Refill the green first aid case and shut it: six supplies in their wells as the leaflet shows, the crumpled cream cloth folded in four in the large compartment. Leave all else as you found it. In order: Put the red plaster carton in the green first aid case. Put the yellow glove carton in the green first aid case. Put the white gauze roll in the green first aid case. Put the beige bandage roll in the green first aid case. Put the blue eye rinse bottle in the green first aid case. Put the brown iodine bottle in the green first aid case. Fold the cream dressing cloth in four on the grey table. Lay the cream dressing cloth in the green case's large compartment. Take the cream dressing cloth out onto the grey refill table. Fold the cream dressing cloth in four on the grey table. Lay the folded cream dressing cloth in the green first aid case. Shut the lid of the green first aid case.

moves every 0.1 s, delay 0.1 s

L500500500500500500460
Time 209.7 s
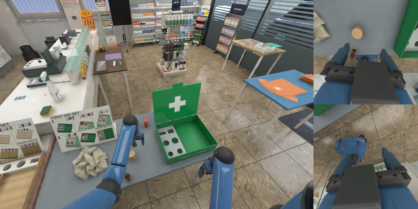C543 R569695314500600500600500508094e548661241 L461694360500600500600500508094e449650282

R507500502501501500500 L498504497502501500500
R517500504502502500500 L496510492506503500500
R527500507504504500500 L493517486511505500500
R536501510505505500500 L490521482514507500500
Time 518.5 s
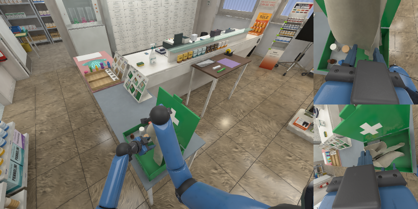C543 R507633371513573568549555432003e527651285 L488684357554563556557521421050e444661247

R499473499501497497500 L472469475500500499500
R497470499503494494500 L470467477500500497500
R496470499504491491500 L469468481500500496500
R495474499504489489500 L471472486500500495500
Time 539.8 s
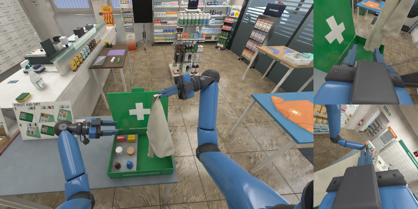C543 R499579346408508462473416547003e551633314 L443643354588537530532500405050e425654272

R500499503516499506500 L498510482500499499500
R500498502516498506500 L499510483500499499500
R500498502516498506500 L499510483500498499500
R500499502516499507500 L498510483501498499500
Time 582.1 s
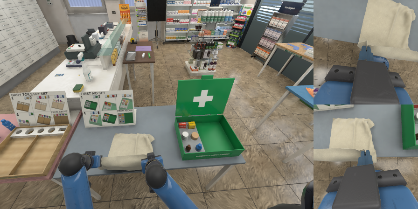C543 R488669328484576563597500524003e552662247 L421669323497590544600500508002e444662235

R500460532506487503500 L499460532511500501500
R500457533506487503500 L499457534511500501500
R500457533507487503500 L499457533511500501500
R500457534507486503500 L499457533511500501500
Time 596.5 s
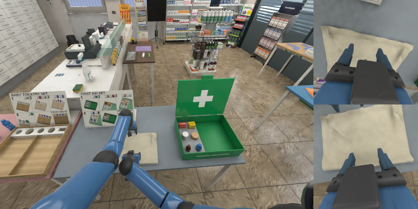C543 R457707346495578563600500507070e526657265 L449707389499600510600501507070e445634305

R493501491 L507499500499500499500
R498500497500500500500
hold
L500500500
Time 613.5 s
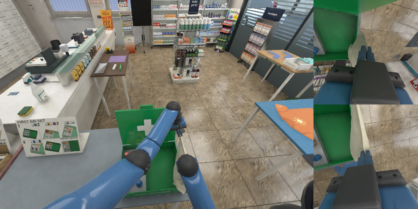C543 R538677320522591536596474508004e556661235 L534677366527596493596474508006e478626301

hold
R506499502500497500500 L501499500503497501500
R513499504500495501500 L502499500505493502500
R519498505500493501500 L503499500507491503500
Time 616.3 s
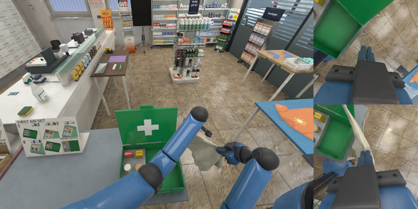C543 R577660333477581555579483559004e552662250 L541660362498595531579482559006e490630289

hold
hold
hold
hold
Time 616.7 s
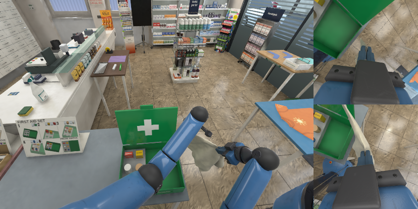C543 R577660333477581554579483559004e552662250 L541660362498595531579482559006e490630289

hold
hold
hold
hold
hold
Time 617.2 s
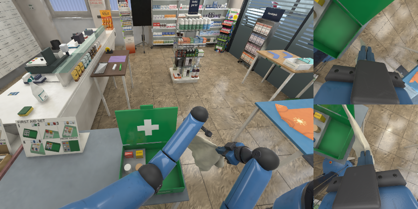C543 R577660333477581554579483559004e552662250 L541660362498595531579482559006e490630289

hold
R500499500
R500498500501500500500 L500498501
R499492504503499502500 L500492504501500501500
R499484508506499505500 L499484508501500502500
R499476512509498508500 L499476511501499503500
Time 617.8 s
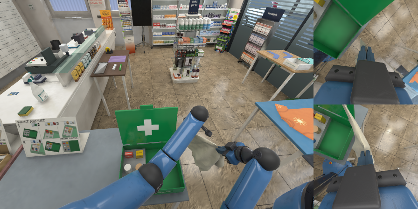C543 R577659333476579556579482559004e552662251 L541659363497595532579482559006e491629290

R499471514511498510500 L499471514502499503500
R499471515511497510500 L499470515502499503500
R499472514510497509500 L499472514502500503500
R499477510508498507500 L499478511502500503500
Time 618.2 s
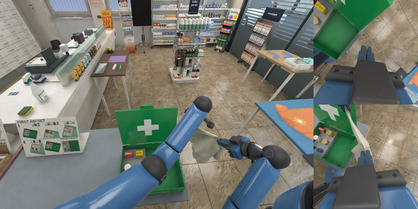C543 R577648339464566566579484559004e557661256 L541647369493594534579484559006e494621294

R499484506506499505500 L499484507
R499491503 L499491503
R499497501501500501500
hold
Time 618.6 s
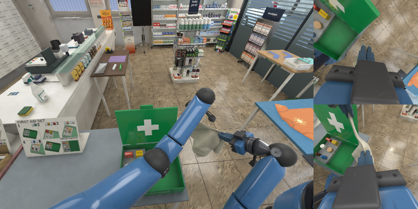C543 R576640342458557570579486559004e560660259 L540640372491593535579486559006e496616297

hold
hold
B499502500
B498506500
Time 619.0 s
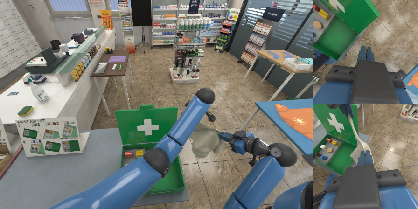C543 R576640343458557570579486559004e560660258 L540640372491593535579486559006e496616297

B495513500
B492520500
B490526500
B488532500
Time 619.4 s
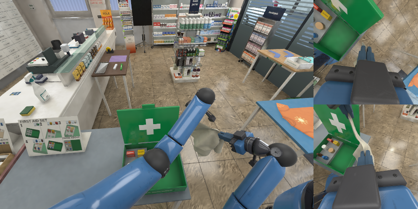C543 R576641342457557570579486559004e558660258 L540641372490593535579486559006e494616296

R497498498 B486537500
B484542501
B483546501
B481549500
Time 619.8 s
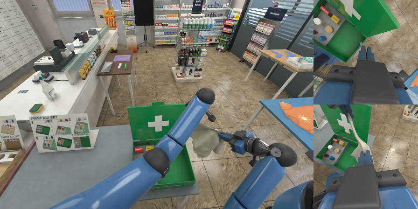C543 R576640342458557570579486559004e560660258 L540640372491593535579486559006e496616297

B480552500
B480554500
B479556500
B479556501
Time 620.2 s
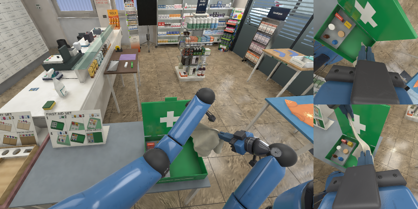C543 R576640343458557570579486559004e560660258 L540640372491593535579486559006e496616297

B479555501
B480554500
B480552500
B481550500
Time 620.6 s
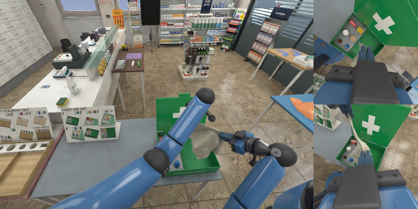C543 R577640343458557571579486559004e561660259 L541640372491593535579485559006e496616297

B482546500
B484543500
B486538501
B487533501
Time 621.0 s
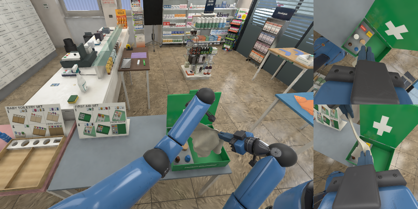C543 R577640343458557571579486559004e561661259 L541640372491593535579485559006e496616297

B489526500
B492521500
B495514500
L502501501500500501500 B497508500
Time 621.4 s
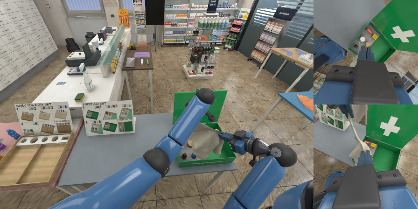C543 R577640343458557571579485559004e561661259 L541640373491593535579485559006e497616297

hold
hold
hold
hold
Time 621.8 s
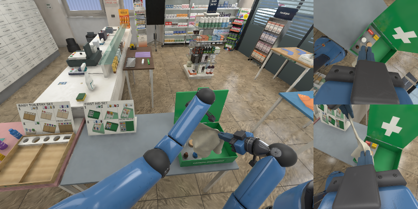C543 R576640343458557571579486559004e560660258 L540640372490593535579486559006e496616297

hold
hold
hold
R488500505499500500500 L488500505500500501500
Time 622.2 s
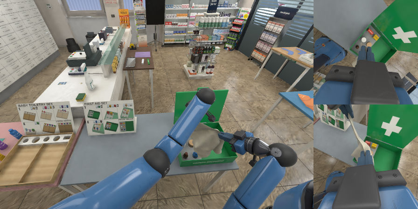C543 R576640343458557570579486559004e560660259 L540640372490593535579486559006e496616297

R475502511497500500500 L476501511501500503500
R464502516495500500500 L464503516501500505500
R457502518494500501500 L456503519501500505500
R453501519494501501500 L453502520502500506500
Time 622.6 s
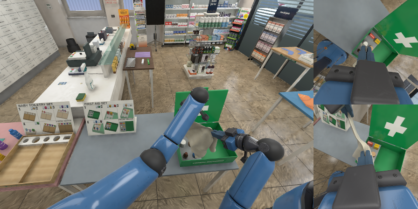C543 R567641347458560568580488560004e557661259 L531641376486592536580489559006e491618299

R453501519495501500500 L453502519502500506500
R453502517495500500500 L454502518502500506500
R453503516495500501500 L455503517501500506500
R453505513495502501500 L455505515501500505500
